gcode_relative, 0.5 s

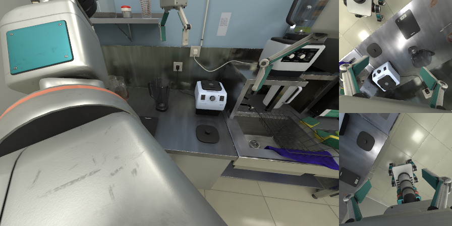R 416 52 1282, 0 0 -100, 0 -100 0, 144. L 473 520 1327, 2 -1 -100, 4 100 0, 144. Camera 94 66 1420, 47 60 -65, 78 -62 0

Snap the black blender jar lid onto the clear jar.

T2 G91 G1 X-2.0 Y-7.3 Z-56.1 A1.4 B-12.7 C-27.0 S144.0
